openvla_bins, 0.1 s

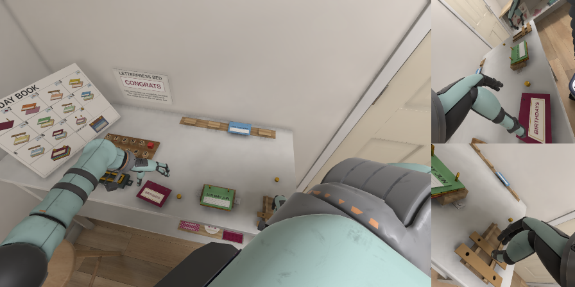R 202 236 653, -1 65 76, 20 -75 63, 21, tips 13 23 104, 18 56 105, 3 56 105. L -217 123 672, -1 65 76, -91 30 -28, 81, tips 13 10 103, 18 -89 104, 3 -90 105. Base. Head -40 49. Camera 1499, 1 -65 -76

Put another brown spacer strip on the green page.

128 131 132 128 128 128 68 128 128 128 128 128 128 128 128 128 128 128 128 128 128 128 255 128 128 128 128 128 128 128 128 128 128 128 128 128 128
